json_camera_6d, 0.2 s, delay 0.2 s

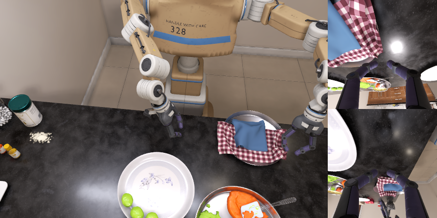R 60 80 902, 44 60 67, 22 -79 57, 21, tips 0 -19 146, 0 18 147. L 470 150 860, -17 84 52, 91 34 -24, 20, tips 0 19 146, 0 -18 146. Camera 867, 0 -59 -81
{"right": {"position": [0.060, 0.080, 0.902], "rotation": [-0.873, 0.102, 0.476, 0.218, -0.793, 0.569], "gripper": 0.021, "thumb": [0.000, -0.019, 0.146], "index": [0.000, 0.018, 0.147]}, "left": {"position": [0.470, 0.150, 0.860], "rotation": [0.380, -0.434, 0.817, 0.910, 0.336, -0.244], "gripper": 0.020, "thumb": [0.000, 0.019, 0.146], "index": [0.000, -0.018, 0.146]}}

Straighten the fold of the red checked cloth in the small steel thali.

{"right": {"position": [0.060, 0.080, 0.902], "rotation": [-0.873, 0.101, 0.476, 0.218, -0.793, 0.569], "gripper": 0.020, "thumb": [0.000, -0.019, 0.146], "index": [0.000, 0.019, 0.147]}, "left": {"position": [0.485, 0.139, 0.857], "rotation": [0.400, -0.427, 0.811, 0.899, 0.355, -0.257], "gripper": 0.056, "thumb": [0.000, 0.039, 0.146], "index": [0.000, -0.038, 0.146]}}
